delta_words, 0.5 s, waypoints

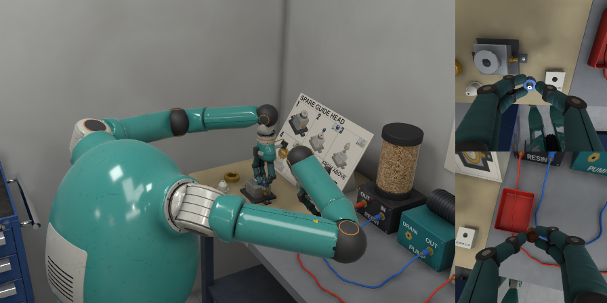R 271 876 1331, 32 90 28, 68 -1 -73, 11, tips 0 -15 145, 12 14 146, -12 13 146. L 128 902 1560, 1 100 0, 45 0 -89, 12, tips 0 15 145, 12 -15 146, -12 -13 145. Base. Camera 1868, 0 45 89, 100 -1 0

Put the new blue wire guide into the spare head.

R right 0 close 11t500517492i500485493m500489495 L left 12 up 8 away 80 tipaway 0 close 11t500488495i500511496m500508497 B500500500
